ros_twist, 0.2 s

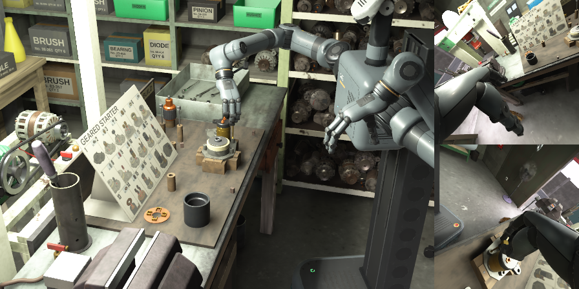R 480 -152 965, 0 3 -100, -12 99 3, 6, tips 17 36 123, 25 60 124, 6 58 124, -13 40 65. L 248 422 1176, 0 1 -100, -100 0 0, 96, tips 17 13 122, 29 -106 123, 6 -107 125, -18 -107 121. Base. Camera 676 1584 1848, -7 -87 -49, -100 8 -1

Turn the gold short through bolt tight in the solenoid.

right_twist: {linear: {x: -0.006, y: 0.006, z: 0.000}, angular: {x: 0.02, y: 0.01, z: -1.62}}
right_gripper: {position: 0.000}
right_thumb: {thumb_x: 0.001, thumb_y: 0.009, thumb_z: -0.002}
right_index: {index_x: -0.002, index_y: -0.005, index_z: 0.000}
right_middle: {middle_x: 0.000, middle_y: -0.005, middle_z: -0.002}
right_ring: {ring_x: 0.000, ring_y: 0.000, ring_z: -0.007}
left_twist: {linear: {x: 0.000, y: 0.000, z: 0.000}, angular: {x: 0.00, y: 0.00, z: 0.00}}
left_gripper: {position: 0.096}
left_thumb: {thumb_x: 0.000, thumb_y: 0.000, thumb_z: 0.000}
left_index: {index_x: 0.000, index_y: 0.000, index_z: 0.000}
left_middle: {middle_x: 0.000, middle_y: 0.000, middle_z: 0.000}
left_ring: {ring_x: 0.000, ring_y: 0.000, ring_z: 0.000}
cmd_vel: {linear: {x: 0.000, y: 0.000}, angular: {z: 0.00}}
